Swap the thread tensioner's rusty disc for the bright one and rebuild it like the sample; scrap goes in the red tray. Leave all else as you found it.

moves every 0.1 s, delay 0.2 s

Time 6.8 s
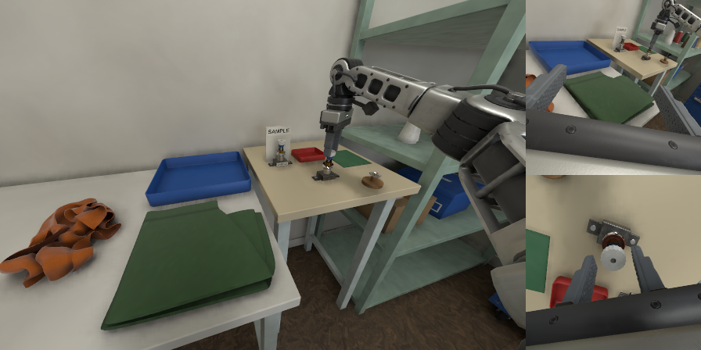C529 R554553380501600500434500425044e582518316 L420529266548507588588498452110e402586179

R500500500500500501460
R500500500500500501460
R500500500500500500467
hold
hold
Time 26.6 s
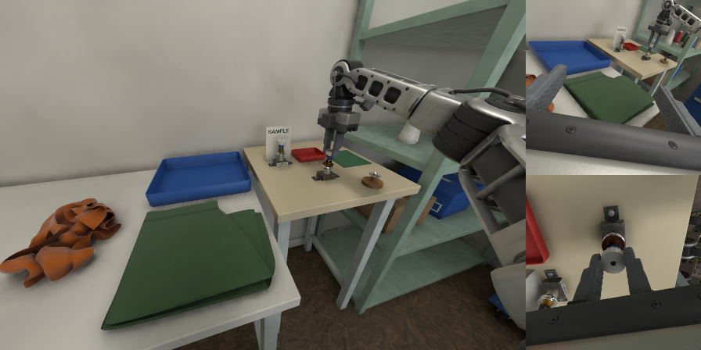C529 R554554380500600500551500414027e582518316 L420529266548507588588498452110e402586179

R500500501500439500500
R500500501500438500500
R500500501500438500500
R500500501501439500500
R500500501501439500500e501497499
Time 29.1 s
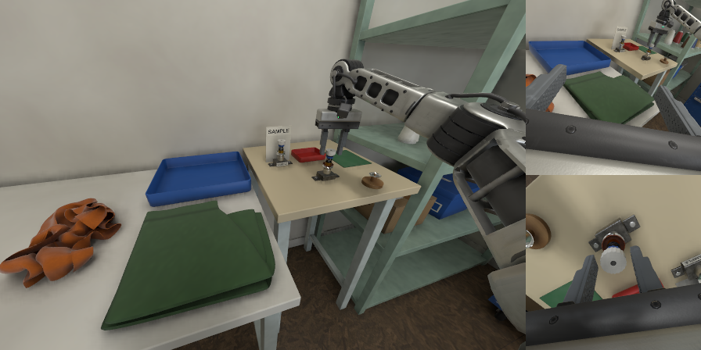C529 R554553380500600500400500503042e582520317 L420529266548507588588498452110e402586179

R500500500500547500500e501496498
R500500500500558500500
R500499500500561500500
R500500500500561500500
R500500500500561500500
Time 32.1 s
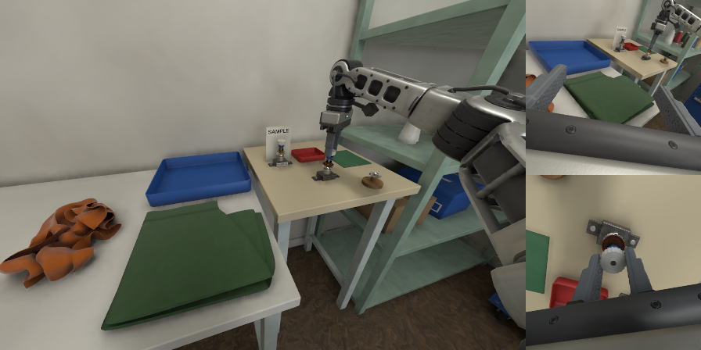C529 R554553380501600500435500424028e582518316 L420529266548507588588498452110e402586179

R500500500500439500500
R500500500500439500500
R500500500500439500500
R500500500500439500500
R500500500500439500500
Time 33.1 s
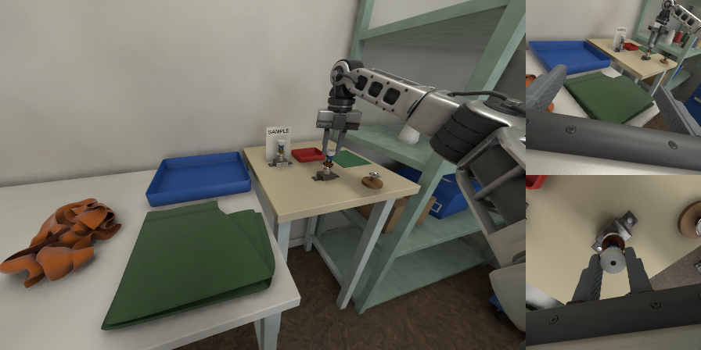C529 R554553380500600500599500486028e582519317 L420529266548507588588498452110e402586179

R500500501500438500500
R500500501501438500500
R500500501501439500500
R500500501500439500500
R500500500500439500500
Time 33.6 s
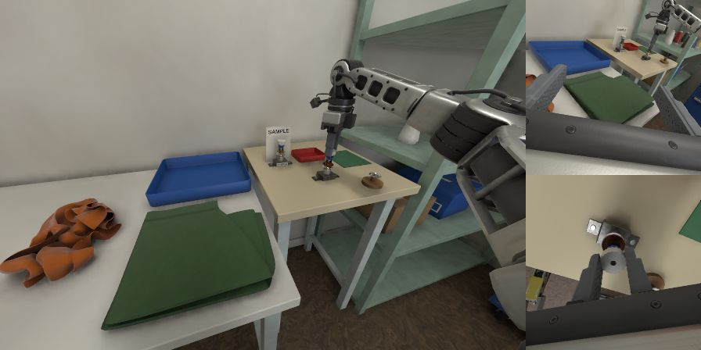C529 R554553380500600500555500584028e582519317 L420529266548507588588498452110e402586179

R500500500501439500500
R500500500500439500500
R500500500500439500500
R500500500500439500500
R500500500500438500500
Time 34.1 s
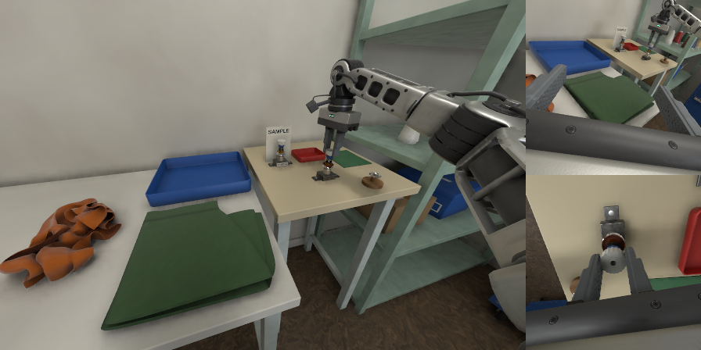C529 R554553380500600500449500586028e582520317 L420529266548507588588498452110e402586179

R500500500500443500500
R500500500500464500500
R500500500500486500500
hold
hold
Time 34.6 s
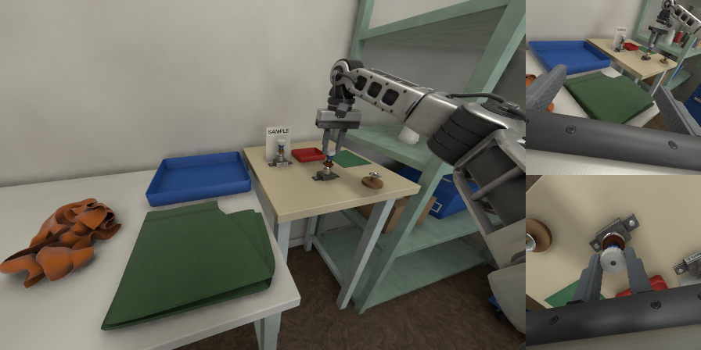C529 R554553380500600500400500505028e582520317 L420529266548507588588498452110e402586179

R500500500500500500514
hold
hold
hold
R500500500500505500500
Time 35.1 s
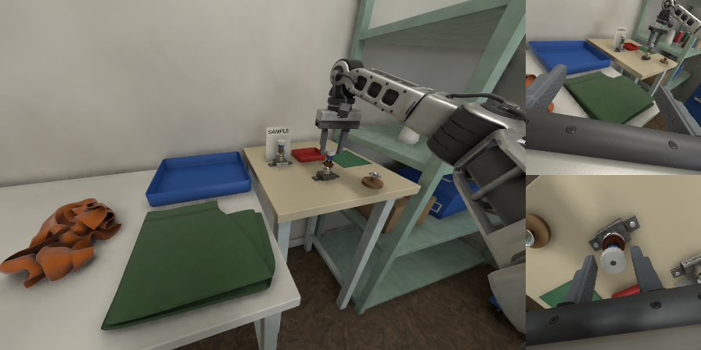C529 R554553380500600500400500502042e582520317 L420529266548507588588498452110e402586179

R500500500500525500500
R500500500500547500500e500495499
R500500500500559500500
R500500500500561501500
R500500500500561501500
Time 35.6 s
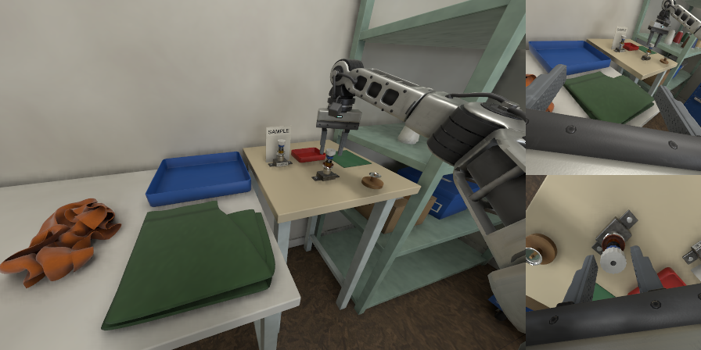C529 R554553380500600500407500537042e582519317 L420529266548507588588498452110e402586179

R500500500500561500500
R500500500500561499500
R500500500500561500500
R500500500500561500500
R500500500500561500500
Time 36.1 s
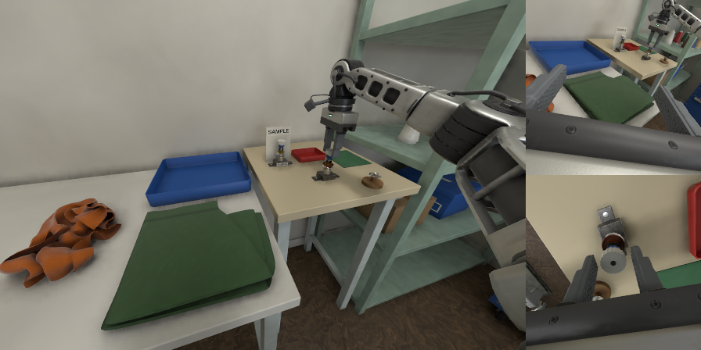C529 R554553380500600500493500600042e582519317 L420529266548507588588498452110e402586179

R499500500500561500500
R500500500500562500500
R500500500500562500500
R500500500500561500500e500496499
R500500500500561500500
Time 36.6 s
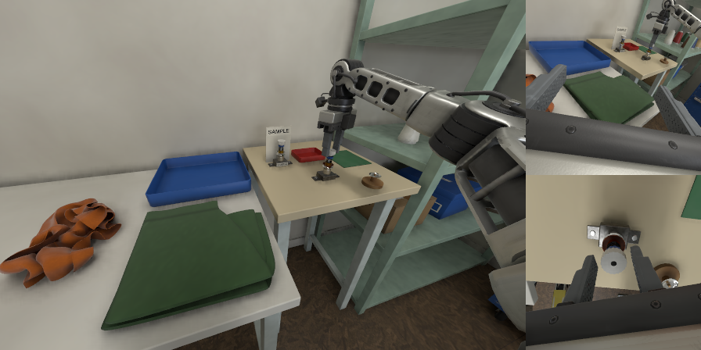C529 R554553380500600500587500549042e582519317 L420529266548507588588498452110e402586179

R500499500500561500500
R500500500500561500500
R500500500500561500500
R500500500500561500500
R500500500500561500500
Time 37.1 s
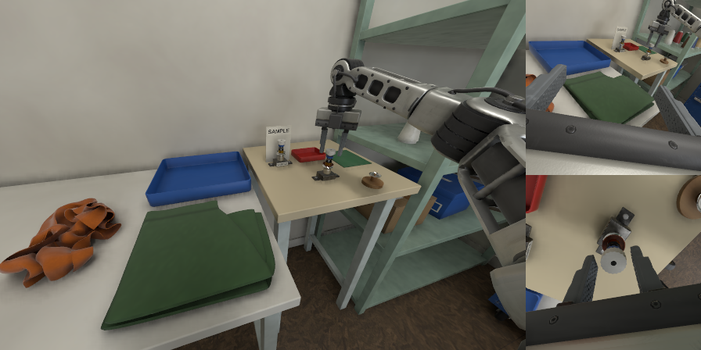C529 R554553380500600500582500442042e582518316 L420529266548507588588498452110e402586179

R500500500499561500500
R500500500499561500500
R500500500500561500500
R500500500500557500460e501495498
R500500500500536500460
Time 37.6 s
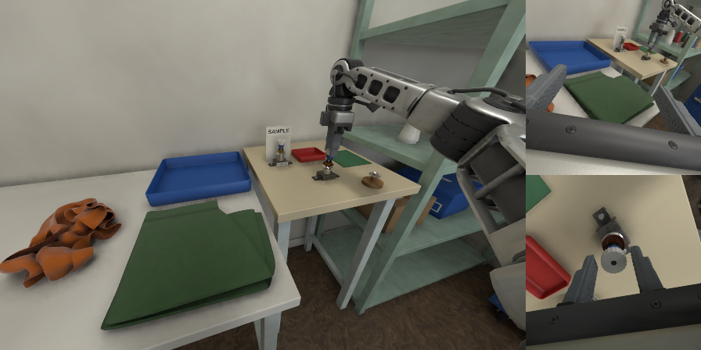C529 R554553380500600500483500401042e582518317 L420529266548507588588498452110e402586179

R500500500500514500466
hold
R500500500500496500500
R500500500500475500500
R500500500500452500500
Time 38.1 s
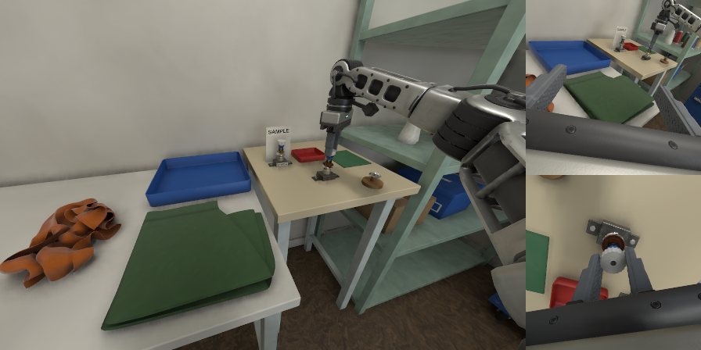C529 R554553380500600500434500425029e582517316 L420529266548507588588498452110e402586179

R500500500500441500500
R500500500500439500500
R500500500500439500500
R500500500500439500500
R500500500500439500500
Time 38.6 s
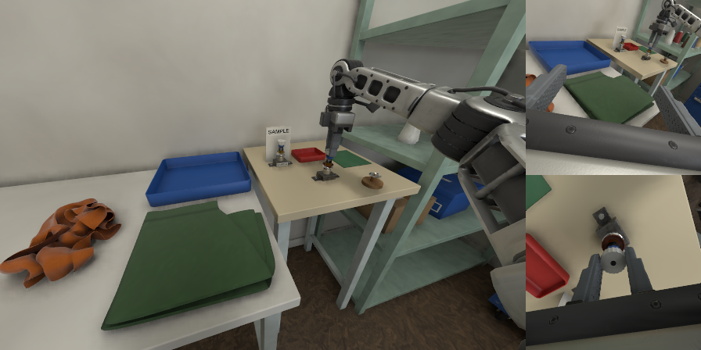C529 R554553380500600500508500400029e582518316 L420529266548507588588498452110e402586179

R500500501500439500500
R500500501500439500500
R500500501500439500500
R500500501500439500500
R500500501500439500500
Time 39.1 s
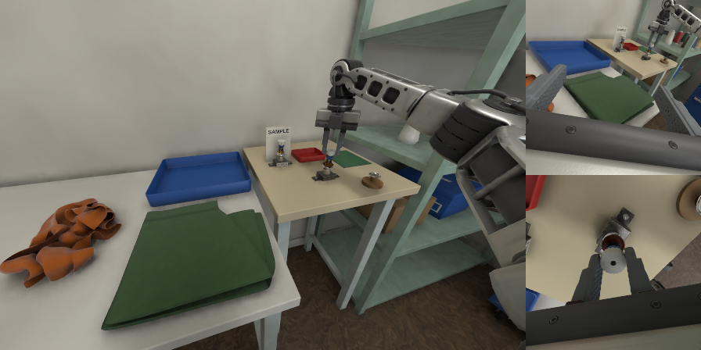C529 R554553380500600500593500464029e582519317 L420529266548507588588498452110e402586179

R500500501500438500500
R500500501500438500500e500498499
R500500501500439500500
R500500501500439500500
R500500501500439500500
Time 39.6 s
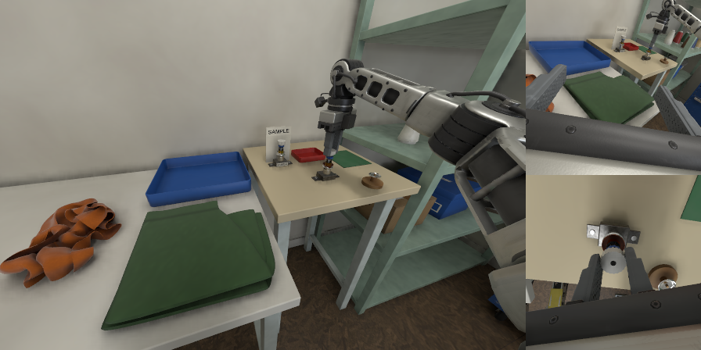C529 R554553380500600500572500569029e582519317 L420529266548507588588498452110e402586179

R500500500500439500500
R500500500500439500500
R500500500500439500500
R500500500500439500500
R500500500500439500500
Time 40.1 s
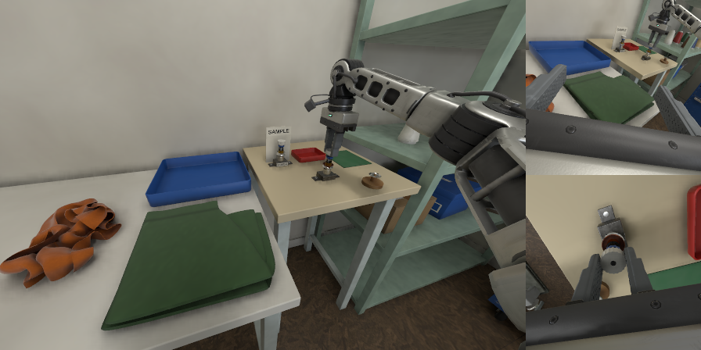C529 R554553380500600500469500595029e582520317 L420529266548507588588498452110e402586179

R500500500500439500500
R500499500500443500500
R500497500500463500500
R500495500
R500496500
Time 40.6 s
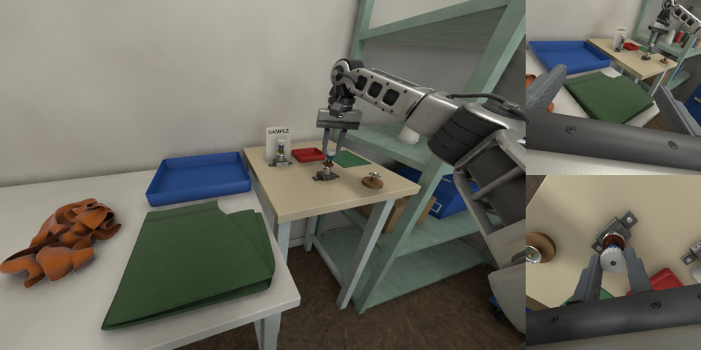C529 R554553380500600500401500515029e582520317 L420529266548507588588498452110e402586179

R499498500500500500500
hold
R500500500
hold
hold
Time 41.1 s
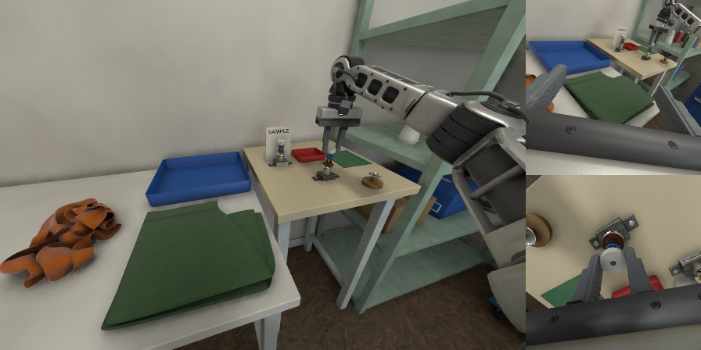C529 R554552380500600500400500503029e581520317 L420529266548507588588498452110e402586179

R499491498500502500500
R495482495500507500500e497489498
R484484484500521500500e503490496
R474494473500535500500e511492492
R470502467500543500500e513495492
R470507466499546501500e511498494
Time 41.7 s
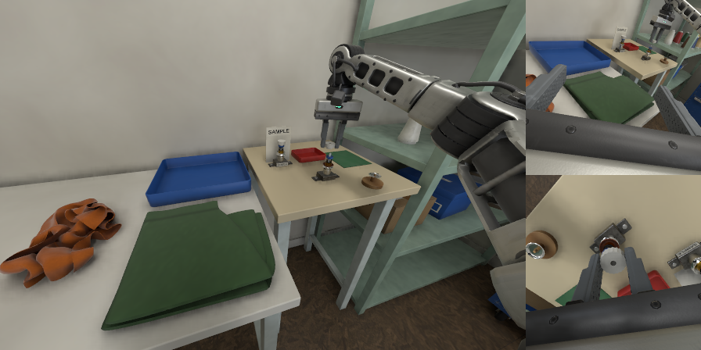C529 R549546375500600500403500524029e581517316 L420529266548507588588498452110e402586179

R473515471499547501500
R477524476499547500500
R483535482500547500500
R489542488500545501500
R495545494500539501500
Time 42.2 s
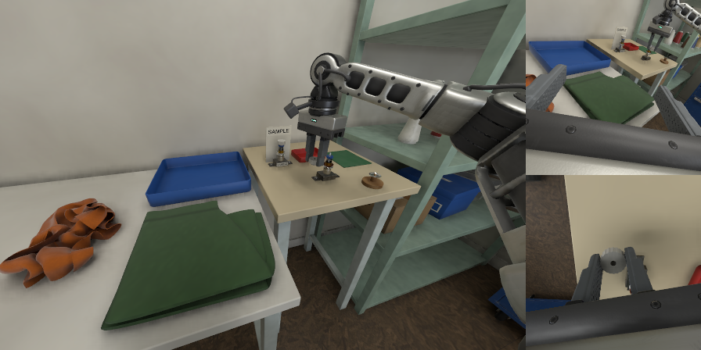C529 R535554360501600500453500588029e587517313 L420529266548507588588498452110e402586179

R499541498500531500500
R500528500500518500500
R500515500500507500500
R500506500
hold
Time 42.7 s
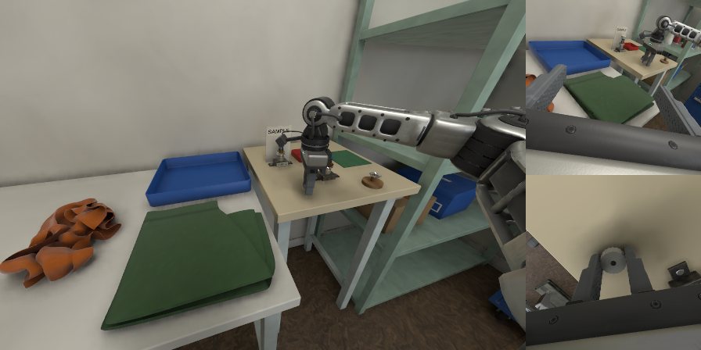C529 R533573358500600500506500600029e590524313 L420529266548507588588498452110e402586179

hold
R500501500500500500515
hold
hold
hold
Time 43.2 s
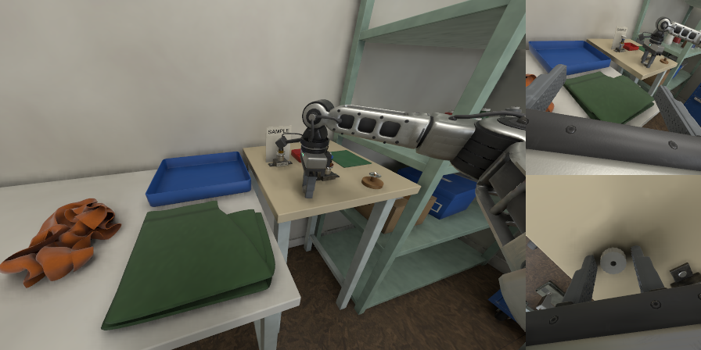C529 R533574358500600500507500600044e590524313 L420529266548507588588498452110e402586179

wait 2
R500483501
R501465502501502501500e498485498
R505453506506510502500
R511452512512520503492
R516459519518531506500
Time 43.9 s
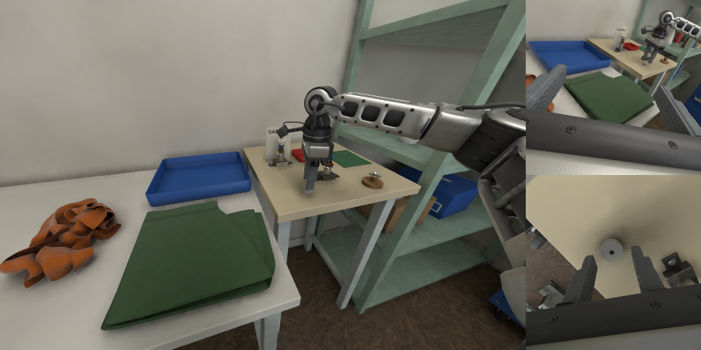C529 R534565358499600502509498600044e590522313 L420529266548507588588498452110e402586179

R519470523522537509500
R521481524523539513500
R521488524523539517500
R520492524523538521500
R520495524523536524500
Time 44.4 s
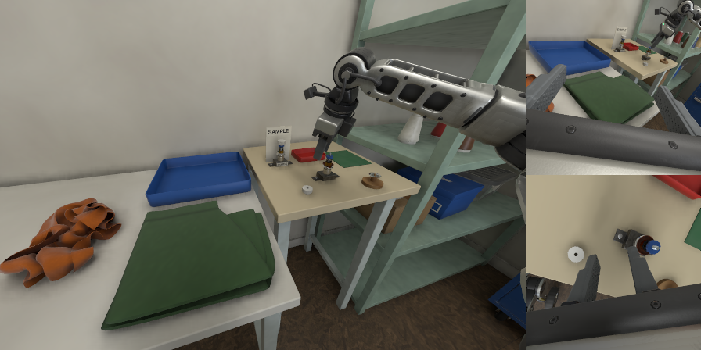C529 R543548369496592539567474570036e598519306 L420529266548507588588498452110e402586179

R520502523522532526500
R518510520520527526500
R512518512513517518500
R505523505506507508500
R501516501502502502500
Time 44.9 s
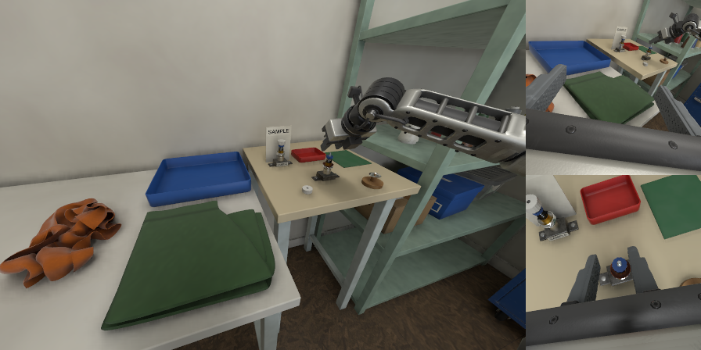C529 R553549381493567574599496512036e610528296 L420529266548507588588498452110e402586179

hold
R500500500
hold
R500500500500500500464
hold
hold
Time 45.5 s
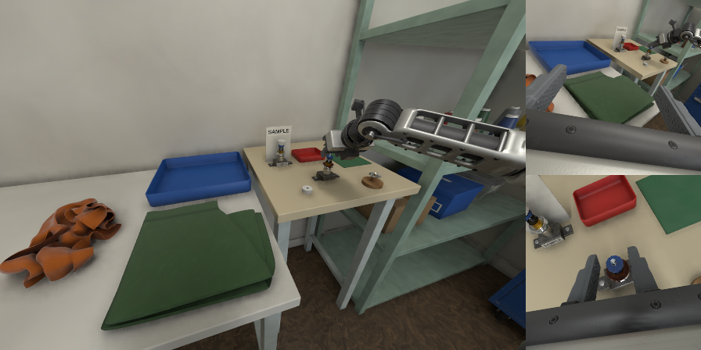C529 R554554381493564576600500509036e612531294 L420529266548507588588498452110e402586179

hold
hold
R500495501
R500490501
R500486500
R500486500e498492501
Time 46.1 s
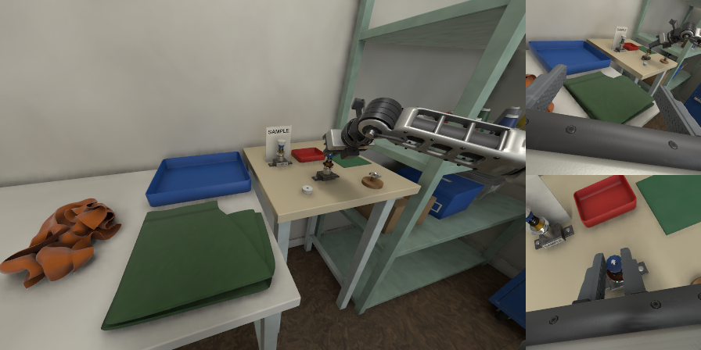C529 R554553381493564576600500509019e612531294 L420529266548507588588498452110e402586179

R500491500e499493500
Re499499501
hold
hold
R485499493500496500500
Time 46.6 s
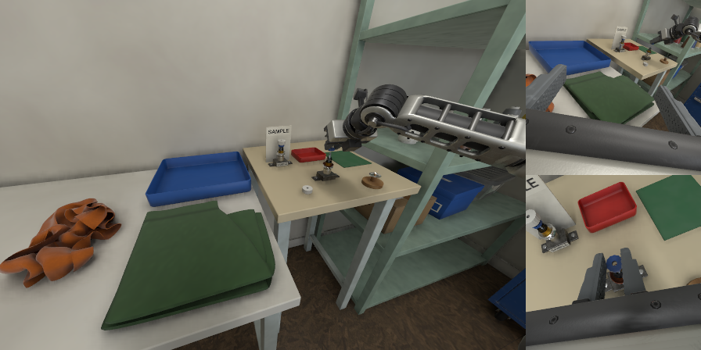C529 R554548381493564576600500509019e612529295 L420529266548507588588498452110e402586179

R468500485500493500500
R457506479500490500500
R455514478499489500500
R462527482499491500500e494499508
R472539487500493500500e495502506
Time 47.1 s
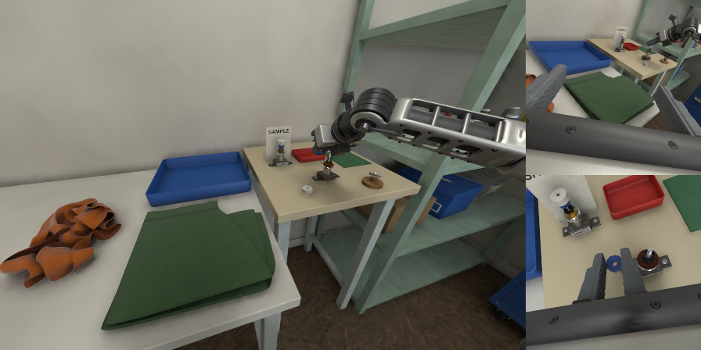C529 R540550375485564575598500520019e610528297 L420529266548507588588498452110e402586179

R485545493
R494543497
R499531499
R500517500500500501517
R501506500
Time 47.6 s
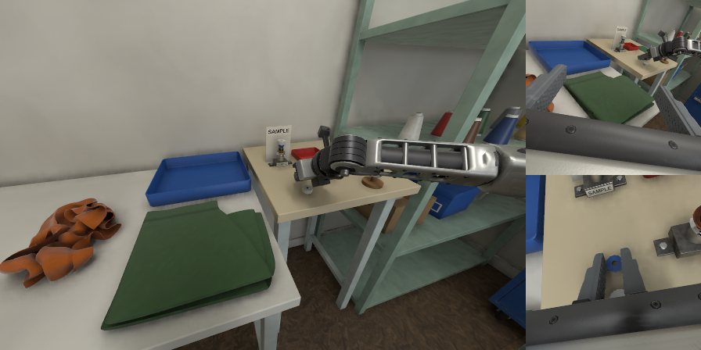C529 R530570370479565573596500528019e607530300 L420529266548507588588498452110e402586179

hold
R500500500
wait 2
R500484500
R501468500
R505456502500501500500
